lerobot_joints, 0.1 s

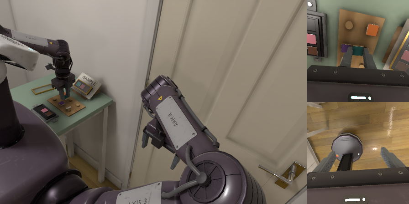R joints -20 139 45 122 -73 45 157, 391 -210 1097, 0 0 -100, 0 -100 0, 110. L joints -42 125 21 93 -62 23 36, 478 439 911, 0 0 -100, 99 14 0, 25. Torso joints 688. Base. Camera -35 -396 1663, 68 40 -61, 60 -78 17
{"right_j1.pos": -19.7, "right_j2.pos": 138.9, "right_j3.pos": 44.9, "right_j4.pos": 121.8, "right_j5.pos": -73.0, "right_j6.pos": 44.9, "right_j7.pos": 156.9, "right_grip.pos": 100, "left_j1.pos": -42.3, "left_j2.pos": 124.8, "left_j3.pos": 21.1, "left_j4.pos": 93.4, "left_j5.pos": -61.7, "left_j6.pos": 23.0, "left_j7.pos": 36.3, "left_grip.pos": 23, "t1.pos": 687.6, "forward.pos": 0.0, "left.pos": 0.0, "turn_left.pos": 0.0}

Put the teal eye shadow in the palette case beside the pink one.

{"right_j1.pos": -19.8, "right_j2.pos": 138.9, "right_j3.pos": 44.9, "right_j4.pos": 121.8, "right_j5.pos": -73.0, "right_j6.pos": 44.8, "right_j7.pos": 156.9, "right_grip.pos": 100, "left_j1.pos": -29.0, "left_j2.pos": 115.9, "left_j3.pos": 13.4, "left_j4.pos": 101.9, "left_j5.pos": -67.5, "left_j6.pos": 18.0, "left_j7.pos": 31.1, "left_grip.pos": 20, "t1.pos": 687.5, "forward.pos": 0.0, "left.pos": 0.0, "turn_left.pos": 0.0}
